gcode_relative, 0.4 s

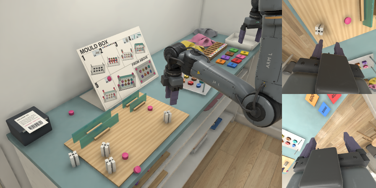R 618 -169 197, 0 0 -100, 0 -100 0, 94. L 307 380 95, 0 0 -100, 100 7 0, 40. Base. Camera -431 673 655, 81 -18 -57, -21 -98 1

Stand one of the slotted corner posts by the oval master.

T2 G91 G1 X-36.8 Y23.1 Z0.7 A-0.1 B0.2 C1.5 S40.5
